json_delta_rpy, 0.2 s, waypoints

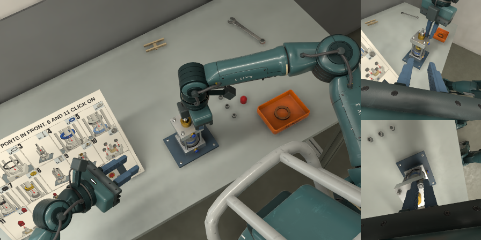R 466 -36 154, 0 0 -100, -99 15 0, 12. L 418 180 228, 31 -83 -47, -94 -35 -1, 30. Base. Camera 43 138 1019, 46 -14 -88, -47 -88 -11

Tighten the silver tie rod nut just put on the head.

{"right": {"position": {"x": 0.5, "y": -0.8, "z": 0.2}, "rotation": {"roll": 0.0, "pitch": 0.0, "yaw": 0.5}, "grip": 0.25}, "left": {"position": {"x": 0.2, "y": -0.1, "z": 0.0}}}
